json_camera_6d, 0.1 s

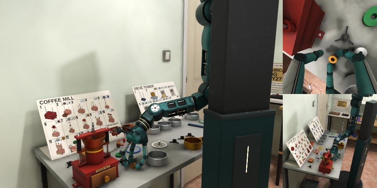R -44 293 937, -23 97 -1, 76 19 63, 42, tips 0 -29 153, 25 15 153, -26 15 153. Base. Camera 481, -2 -98 -18
{"arm": {"position": [-0.044, 0.293, 0.937], "rotation": [-0.612, -0.132, 0.780, 0.757, 0.185, 0.626], "gripper": 0.042, "thumb": [0.000, -0.029, 0.153], "index": [0.025, 0.015, 0.153], "middle": [-0.026, 0.015, 0.153]}, "base": [0.000, 0.000, 0.000]}

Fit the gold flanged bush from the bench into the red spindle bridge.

{"arm": {"position": [-0.044, 0.293, 0.937], "rotation": [-0.612, -0.132, 0.779, 0.757, 0.186, 0.626], "gripper": 0.040, "thumb": [0.000, -0.025, 0.153], "index": [0.023, 0.013, 0.153], "middle": [-0.023, 0.013, 0.153]}, "base": [0.000, 0.000, 0.000]}
